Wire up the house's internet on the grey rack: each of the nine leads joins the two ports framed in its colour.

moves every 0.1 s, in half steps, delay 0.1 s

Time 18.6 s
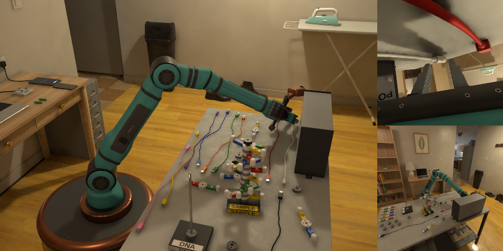C529 R635722653562555556433500574035

hold
hold
R499496499500500500465
hold
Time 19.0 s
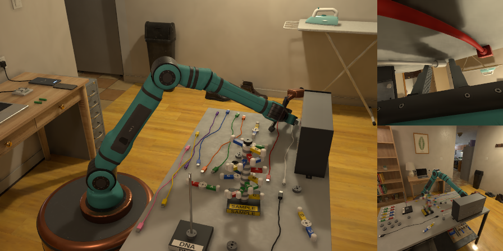C529 R635723653562555556433500574035

hold
hold
hold
hold
R491470497
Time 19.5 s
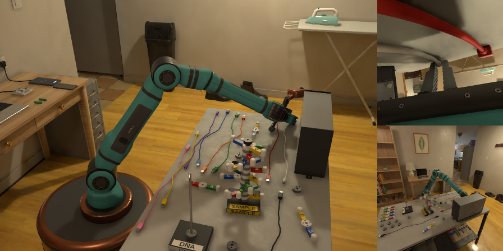C529 R635723653562555556433500574011

R483440497500502500500
R460398495500510500500
R438376492500518500500
R416366489500522500500
